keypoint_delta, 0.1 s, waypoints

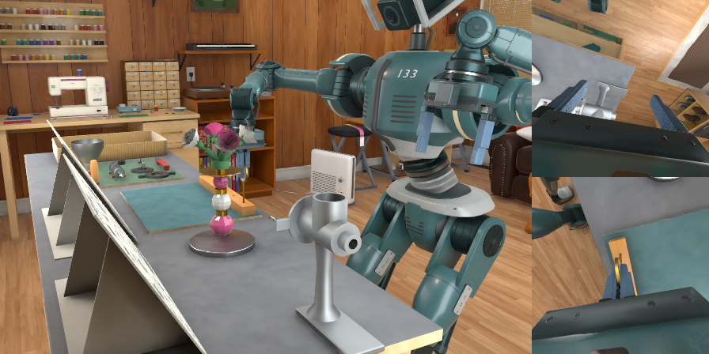R -64 346 1400, 0 100 0, -91 0 -42, 3. L 319 178 880, -17 98 -10, 51 0 -86, 110. Base. Camera 467, 0 25 97, 100 0 0

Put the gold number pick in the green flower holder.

R500451500496501498504501502 L500500500 B500500500
